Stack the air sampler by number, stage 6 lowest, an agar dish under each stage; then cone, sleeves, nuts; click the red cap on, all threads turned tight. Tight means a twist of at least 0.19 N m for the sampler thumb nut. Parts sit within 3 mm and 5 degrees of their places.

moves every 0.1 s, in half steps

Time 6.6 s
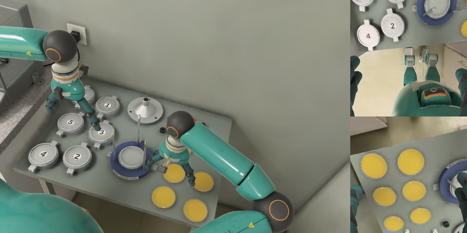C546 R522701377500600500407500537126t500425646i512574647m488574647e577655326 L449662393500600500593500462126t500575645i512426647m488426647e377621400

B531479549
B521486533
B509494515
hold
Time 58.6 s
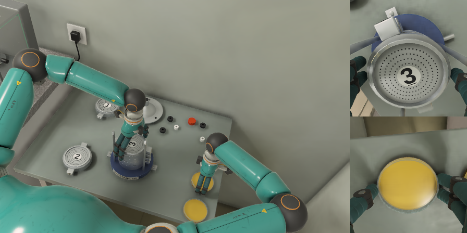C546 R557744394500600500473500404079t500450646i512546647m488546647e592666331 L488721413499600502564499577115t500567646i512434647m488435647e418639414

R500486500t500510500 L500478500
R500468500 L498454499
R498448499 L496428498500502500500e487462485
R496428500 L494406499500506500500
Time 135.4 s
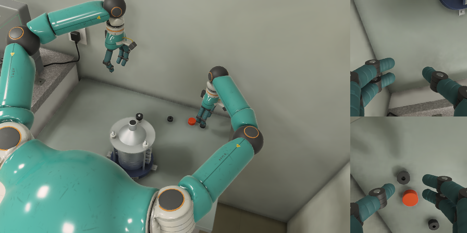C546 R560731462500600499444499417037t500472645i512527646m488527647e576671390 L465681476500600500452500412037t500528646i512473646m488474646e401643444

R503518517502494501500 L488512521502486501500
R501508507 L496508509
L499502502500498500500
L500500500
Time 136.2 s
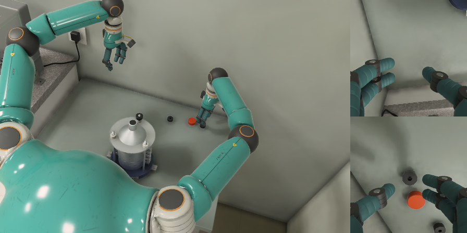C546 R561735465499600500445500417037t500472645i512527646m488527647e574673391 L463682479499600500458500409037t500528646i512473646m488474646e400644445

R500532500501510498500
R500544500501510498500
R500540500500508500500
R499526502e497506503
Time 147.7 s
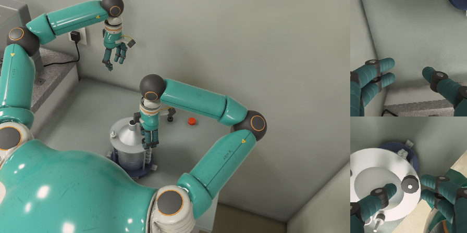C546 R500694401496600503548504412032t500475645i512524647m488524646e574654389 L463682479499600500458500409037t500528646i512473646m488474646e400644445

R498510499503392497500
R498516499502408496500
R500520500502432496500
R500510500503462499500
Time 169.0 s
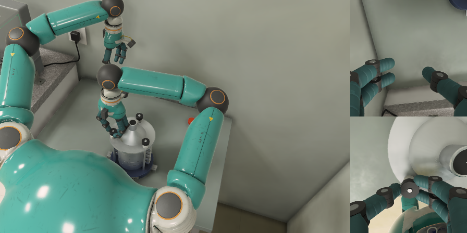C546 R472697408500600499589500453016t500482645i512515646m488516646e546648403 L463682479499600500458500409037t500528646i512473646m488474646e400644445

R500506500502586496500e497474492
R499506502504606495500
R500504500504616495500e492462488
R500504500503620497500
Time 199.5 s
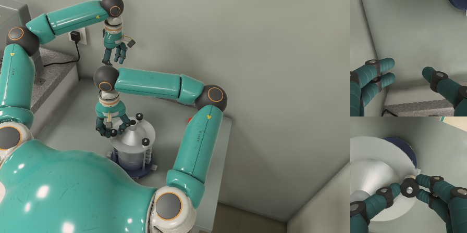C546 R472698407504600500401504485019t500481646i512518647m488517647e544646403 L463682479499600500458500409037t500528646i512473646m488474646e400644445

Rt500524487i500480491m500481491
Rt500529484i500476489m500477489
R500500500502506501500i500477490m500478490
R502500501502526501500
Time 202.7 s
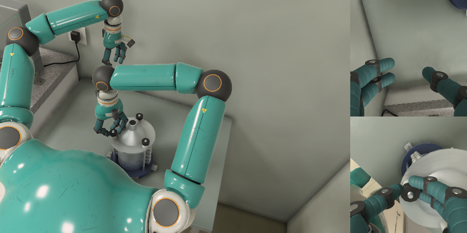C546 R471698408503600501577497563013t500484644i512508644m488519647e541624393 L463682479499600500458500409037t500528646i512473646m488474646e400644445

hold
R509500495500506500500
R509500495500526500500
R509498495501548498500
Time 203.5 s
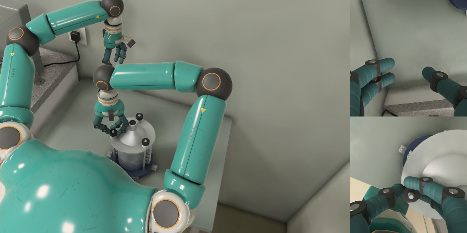C546 R471698409503600501596497526008t500486643i512502642m488520647e540621390 L463682479499600500458500409037t500528646i512473646m488474646e400644445

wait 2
R507500490t500520491i500501501m500474489
R507498490t500507497i500501500m500491497
R507496490498502499500t500499500m500501500
R505494489t500498500i500503500m500502500
R504486491t500498500i500504501m500503500
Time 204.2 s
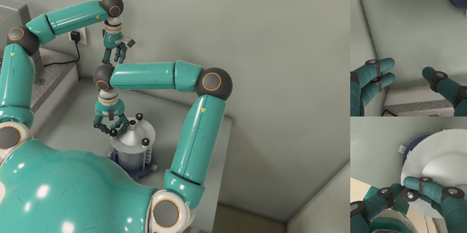C546 R471698409503600501597497525012t500483644i512502642m488521647e540621390 L463682479499600500458500409037t500528646i512473646m488474646e400644445

R503474493500498500500t500497499i500506500m500504499
R503446499500486500500t500492500i500519502m500505499e506482483
R503426508500470500500t500492501i500521503m500502500e508482482
R505434513500440500500t500495501i500515503e513500495
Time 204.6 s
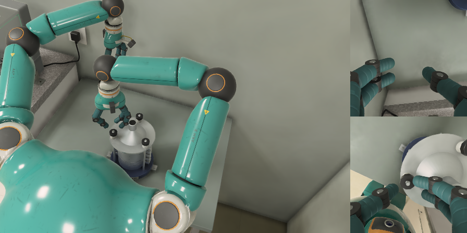C546 R472687409503600501593497535028t500476644i512518644m488526647e541618387 L463682478499600500458500409037t500528646i512473646m488474646e400644445

R510456516498412499500t500498501i500507502e518518508
R515478515498400499500e521530516
R516490514500398500500e522534519
R514496513500396500500e520536520
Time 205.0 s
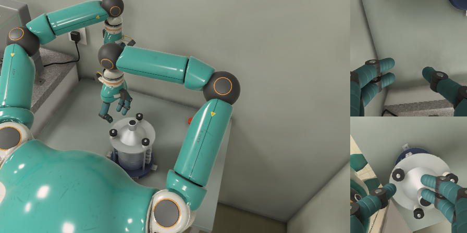C546 R474681413501600502550497587034t500474645i512525646m488525647e546623390 L463682479499600500458500409037t500528646i512473646m488474646e400644445

R512496512499396497500e516534518
R514498513499396497500e514534517
R514496513501396498500
R514496513501396498500
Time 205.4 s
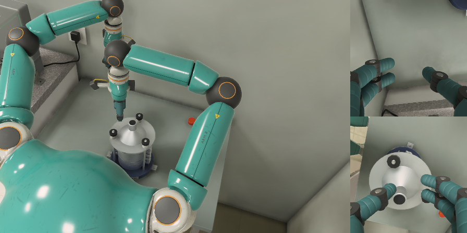C546 R477680415499600503475497597034t500474645i512525646m488525647e549631394 L463682479499600500458500409037t500528646i512473646m488474646e400644445

R514496513501398498500
R514496513499398497500e508528512
R514496513501396498500e507524510
R513496510501396498500e507522508
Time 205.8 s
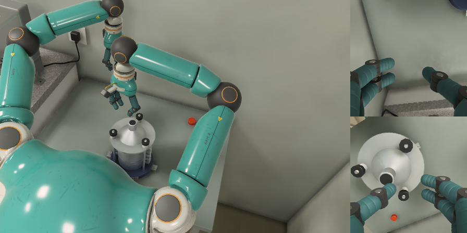C546 R480679418498600503415497553034t500474645i512525646m488525647e551637397 L463682479499600500458500409037t500528646i512473646m488474646e400644445

R515496511501398498500e509508500
R514496513501396498500e511502496
R514494513502396501500e510496493
R514496513500396500500e509508500
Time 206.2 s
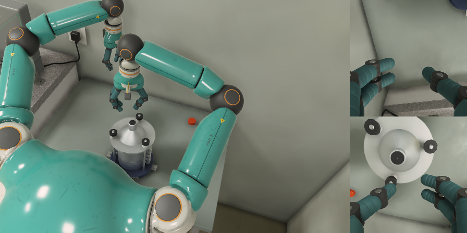C546 R483678421496600502402497480034t500474645i512525646m488525647e554639396 L463682479499600500458500409037t500528646i512473646m488474646e400644445

R514496513501398498500e505502498
R511498514503398499500e504504500
R514498513502396501500e507496494
R514500513500396500500e505502498
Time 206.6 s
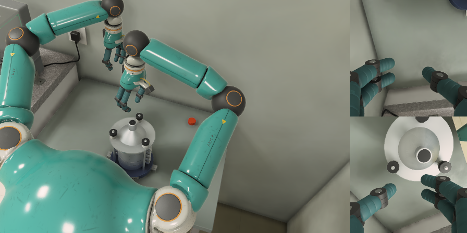C546 R486678424496600500443498418034t500474645i512525646m488525647e555639396 L463682479499600500458500409037t500528646i512473646m488474646e400644445

R514502513500396500500e505502498
R512504512502396501500e504504500
R512508512502398501500e503500499
R514516513500398500500e505512502
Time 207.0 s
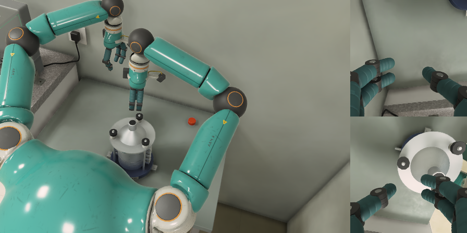C546 R489679426496600498515498401034t500474645i512525646m488525647e556640396 L463682479499600500458500409037t500528646i512473646m488474646e400644445

R514522513500398500500e502524510
R512544512500404500500e508538512
R508562510500418500500
R506566505500450500500
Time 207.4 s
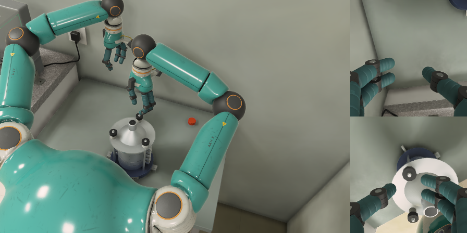C546 R492687429498600496574498433034t500474645i512525646m488525647e557647398 L463682479499600500458500409037t500528646i512473646m488474646e400644445

R501560503
R500546500
R500532500
R500516500
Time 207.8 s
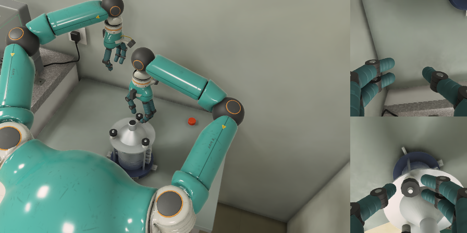C546 R492698429498600495579499439034t500474645i512525646m488525647e559654399 L463682479499600500458500409037t500528646i512473646m488474646e400644445

R500506500
hold
hold
Rt500504500i500497500m500495499
Ri500496500m500494499
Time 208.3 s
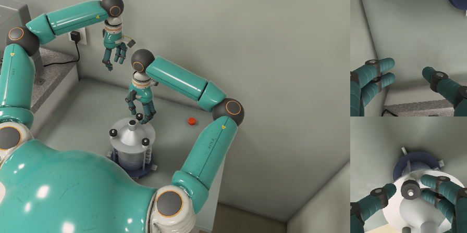C546 R492698429498600496579499439032t500475645i512524646m488524647e559654399 L463682479499600500458500409037t500528646i512473646m488474646e400644445

Rt500504500i500496500
Rt500504500i500496500m500495500
Rt500504500i500496500m500501500
Rt500504500i500496500m500501500
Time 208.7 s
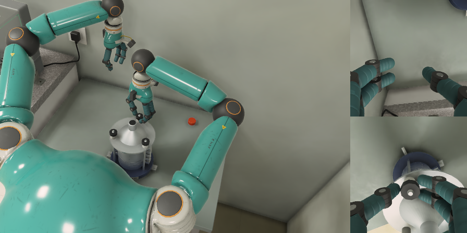C546 R492698429498600495579499439022t500480645i512519646m488520647e559654399 L463682479499600500458500409037t500528646i512473646m488474646e400644445

Rt500504500i500496500
Rt500499500i500496500
Rt500504499i500498499m500497499
Rt500512495i500491497m500490497
Rt500520491i500486494m500484495
Rt500521490i500484493m500484494
R500500500500504500500
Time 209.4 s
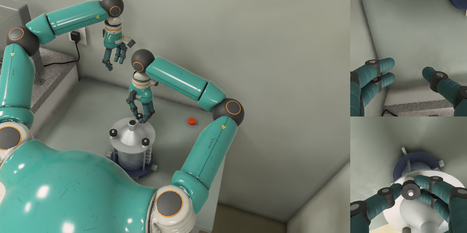C546 R492699429498600495579499439016t500484644i512515646m488519646e559654399 L463682479499600500458500409037t500528646i512473646m488474646e400644445

R501498498500524500500i500485494
R499496497499550497500m500484495e505486494
R501496498499578497500
R501496498499596497500t500523488i500483493m500482493
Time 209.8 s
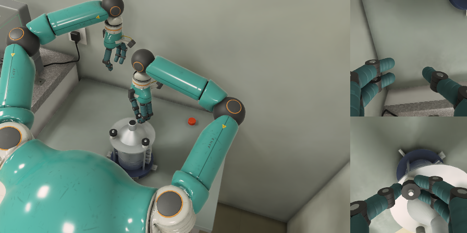C546 R492698429498600496554497416015t500484644i512515646m488519646e559652399 L463682479499600500458500409037t500528646i512473646m488474646e400644445

R501498498498606495500t500522489m500483493e498476495
R499498497498608495500t500521490i500484494m500483494
R499498497498608495500t500524488i500482493m500481493e498470490
R499498497497608497500t500521490i500484493m500484494
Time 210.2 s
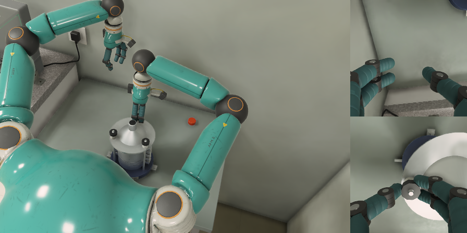C546 R492699429498600495479495402015t500484644i512515646m488518646e559647397 L463682479499600500458500409037t500528646i512473646m488474646e400643445

R498496499498610495500t500524488i500482492m500482493
R498496499500608496500t500527485i500480490m500479491e498474490
R498498499500608496500t500528485i500478490m500478491
R498496499500608496500
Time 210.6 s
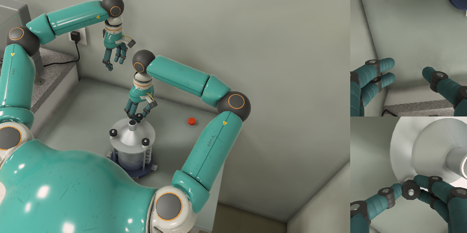C546 R493699428498600495415496447015t500485644i512515646m488518646e559643395 L463682478499600500458500409037t500528646i512473646m488474646e400644445

R498496499498610495500e493472490
R497496501499608497500
R497496501499598497500e494472489
R497496501500586496500
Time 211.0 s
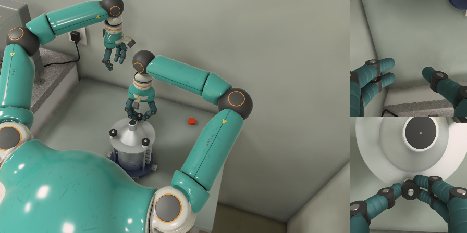C546 R493699428498600495402499521015t500485644i512515646m488518646e558638393 L463682478499600500458500409037t500528646i512473646m488474646e400644445

R497496501500574496500
R499496502499560497500
R499496502500534500500
R499496502500512500500
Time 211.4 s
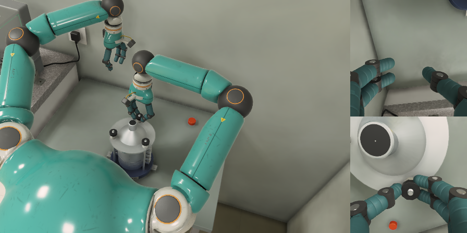C546 R492699427498600495419501559015t500484645i512514646m488518646e558635392 L463682479499600500458500409037t500528646i512473646m488474646e400644445

hold
hold
R499496502499522497500e495488496
R499496502499546497500
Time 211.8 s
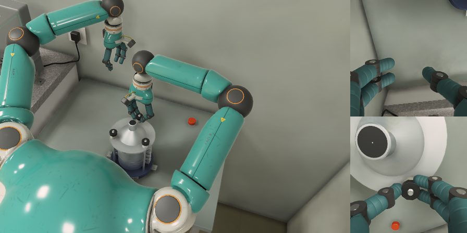C546 R492699427498600495424502565015t500484644i512514646m488518646e557634392 L463682479499600500458500409037t500528646i512473646m488474646e400644445

R499496502499566497500
R499496502499582497500e492476490
R499496502500592496500
R499496502498592495500e485472489
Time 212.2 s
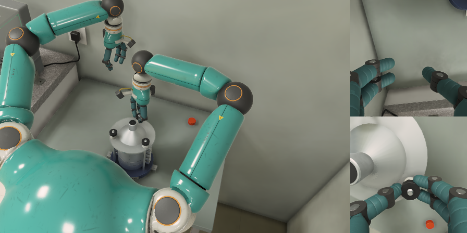C546 R492699427498600496470503595015t500484645i512514646m488518646e556630390 L463682479499600500458500409037t500528646i512473646m488474646e400644445

R499496502497584497500
R500496500499574497500
R500496500499562497500e489480491
R500496500499550497500
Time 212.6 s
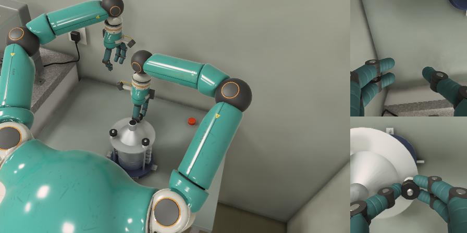C546 R492699428498600496524505597015t500484645i512514646m488517646e553625388 L463682479499600500458500409037t500528646i512473646m488474646e400644445

R500496500499530497500
hold
hold
R501496498500522500500
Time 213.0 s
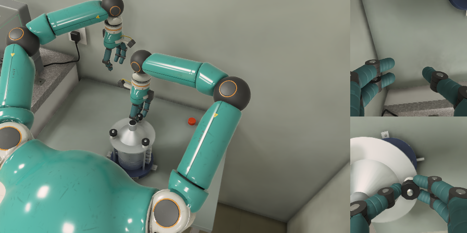C546 R492699428499600495537505593015t500484645i512514646m488517646e552624388 L463682479499600500458500409037t500528646i512473646m488474646e400644445

R500496500498546499500
R500496500499568497500
R500496500499584497500e491488496
R503496499497592497500
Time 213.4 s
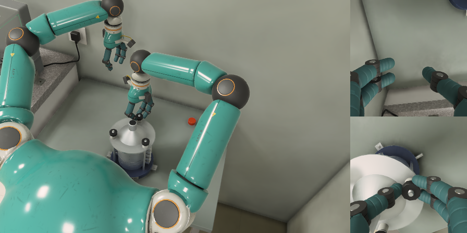C546 R491698428498600496574504567013t500485645i512512645m488519646e551622387 L463682479499600500458500409037t500528646i512473646m488474646e400644445

R503498497497592497500t500529484i500482491m500474489e498498499
R505498494498584495500i500485493m500473488
R506498492497576497500i500489494m500471487
R506498492497564497500
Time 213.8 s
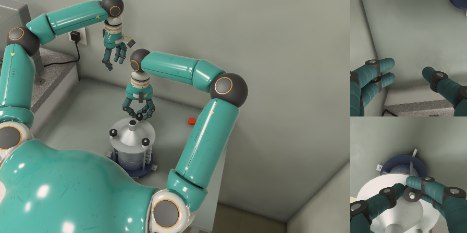C546 R491698430498600496599503513009t500487644i512504643m488522647e549621386 L463682479499600500458500409037t500528646i512473646m488474646e400644445

R505498489497552497500i500489493m500471488
R502498486498532499500i500493496
Rt500527484i500497499
Ri500502502m500471488
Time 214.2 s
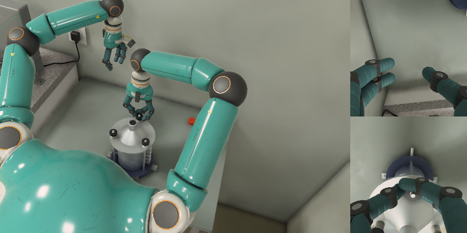C546 R491698430498600497599502488004t500488644i512496638m488522647e548619385 L463682479499600500458500409037t500528646i512473646m488474646e400644445

R503500488
Rt500521489m500477492
Rt500507497i500501500m500492498
R503498488t500499500m500501500
R503496488t500498500i500502500m500502500
R502494490t500498499i500505501m500503499
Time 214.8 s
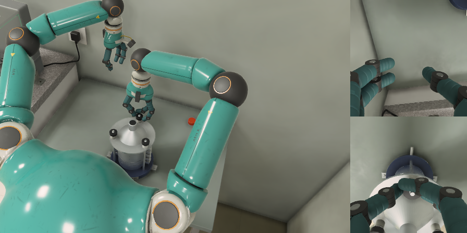C546 R491698429498600496599502488008t500485645i512495637m488524647e548619385 L463682479499600500458500409037t500528646i512473646m488474646e400644445

R501486492t500497500i500506502m500504500
R503472493498496499500t500490500i500524507m500506500
R501444498500482500500t500489501i500526508m500502500
R500424500502464501500t500493501i500520506m500498500e513502495
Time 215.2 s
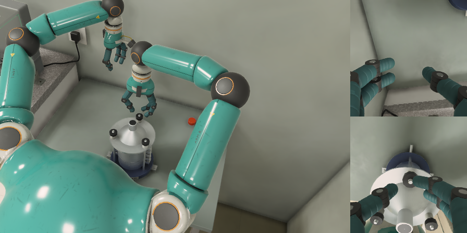C546 R491689428498600496600502497030t500475645i512517644m488528647e549618384 L463682478499600500458500409037t500528646i512473646m488474646e400644445

R500436496502434501500i500510503e526526510
R505464489500408500500i500505501e528534517
R507484485500396500500e520528513
R506492483500394500500e516522509
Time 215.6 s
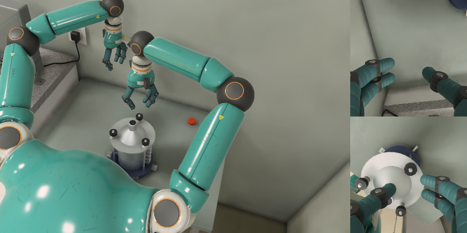C546 R492681426500600497581502559034t500474646i512524646m488525647e554623386 L463682479499600500458500409037t500528646i512473646m488474646e400644445

R505496480499394502500e516522507
R504496482499394502500e515520507
R506496483500394500500e514516504
R506496483500394500500e510512502
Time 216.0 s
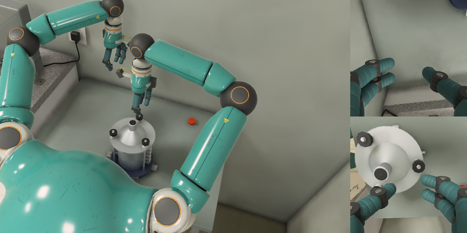C546 R493680422502600498515502599034t500474646i512525646m488525647e557627387 L463682479499600500458500409037t500528646i512473646m488474646e400644445

R504496482498394499500e512514503
R504496482498394499500e512520508
R506496483498394499500e512520508
R506496483497394501500e515524507
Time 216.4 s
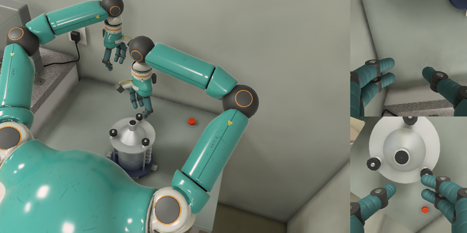C546 R494679418503600499441503581034t500474646i512525646m488525647e559630388 L463682479499600500458500409037t500528646i512473646m488474646e400644445

R504496482498394499500e513522506
R504496482498394499500e510522507
R504496482498394499500e510522507
R506496483498394499500e512518503
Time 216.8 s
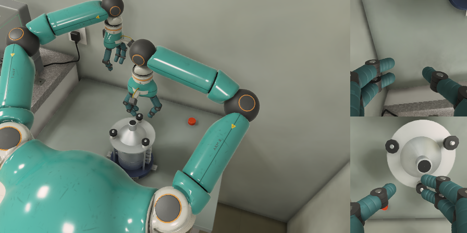C546 R495679415503600501401503515034t500474646i512525646m488525647e562635389 L463682479499600500458500409037t500528646i512473646m488474646e400644445

R506496483498394499500e511502494
R506496483498394499500e510500493
R504496482498394499500e511504494
R506498483498394499500e512496488
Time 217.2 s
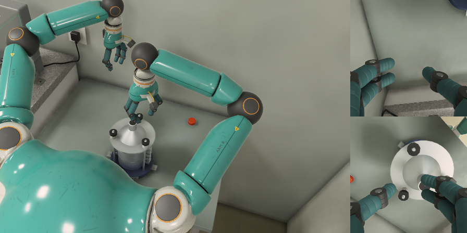C546 R496678411502600502419503441034t500474646i512525646m488525647e564636388 L463682479499600500458500409037t500528646i512473646m488474646e400644445

R506496483501394498500e513500491
R505498480501394498500e512510497
R506500483498394499500e512504492
R506502483498394499500e513510495
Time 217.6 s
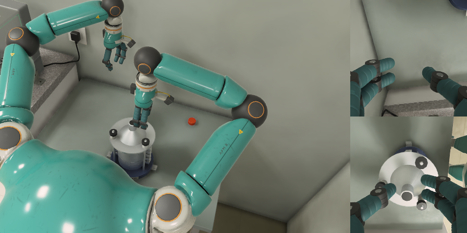C546 R498677407500600504484504401034t500474646i512525646m488525647e567637386 L463682479499600500458500409037t500528646i512473646m488474646e400644445

R506504483501394498500e513510495
R506508483501394498500e515514496
R506512483500394500500e511520500
R504522482500396500500
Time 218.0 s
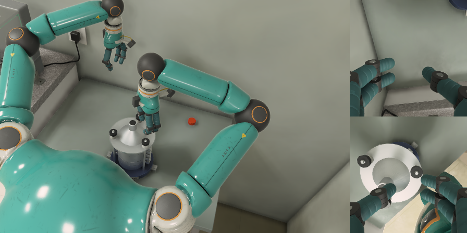C546 R499679403497600504558504419034t500474646i512525646m488525647e570640386 L463682479499600500458500409037t500528646i512473646m488474646e400644445

R505542485501400498500
R504560486501412498500
R502566490500444500500e513550510
R502562496
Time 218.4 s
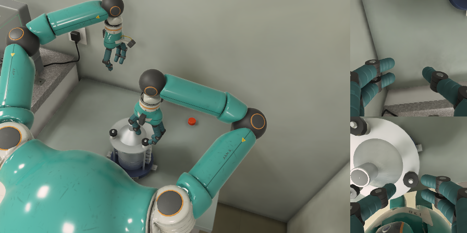C546 R499692401496600503591505459034t500474646i512525646m488525647e573652389 L463682479499600500458500409037t500528646i512473646m488474646e400644445

R500550500
R500534500
R500518500
R500506500500500500500
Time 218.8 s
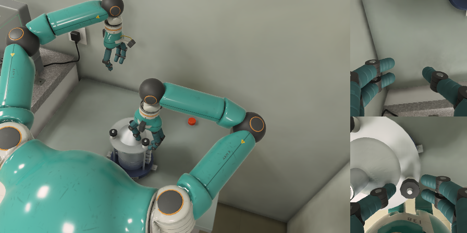C546 R499698401496600503591505459034t500474646i512525646m488525647e574656389 L463682479499600500458500409037t500528646i512473646m488474646e400644445

hold
hold
Rt500505500i500496501m500494500
hold
Rt500505500i500496500m500494499
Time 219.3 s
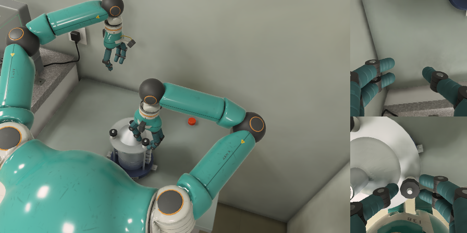C546 R499698401496600503591505459026t500478645i512522647m488521647e574657390 L463682479499600500458500409037t500528646i512473646m488474646e400644445

Rt500505500i500494500m500494500
Rt500505500i500494500m500494500
Rt500502500i500495500m500499500
Rt500505498i500496498m500495498
Rt500517493i500487495m500486495
Rt500528485i500479490m500478490
Rt500531483i500476489m500475488
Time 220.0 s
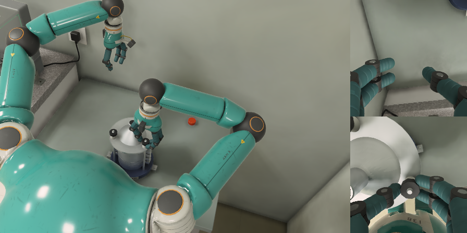C546 R499698401496600503591505459017t500482645i512517646m488517647e574657390 L463682479499600500458500409037t500528646i512473646m488474646e400644445

R500500500500514500500m500475489
R500498500499540502500
R500498500497568503500
R502498501497594503500e503472488
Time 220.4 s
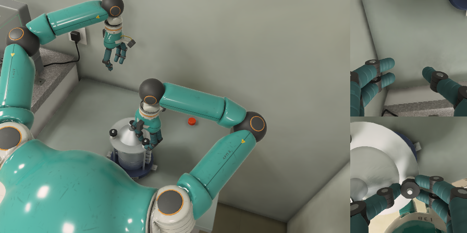C546 R499698401496600502576504436016t500483645i512516646m488516646e574655389 L463682479499600500458500409037t500528646i512473646m488474646e400644445

R502498501497610503500
R502498501497614503500
R500498500497614503500e502468486
R500498500497616503500t500527486i500480491m500477490
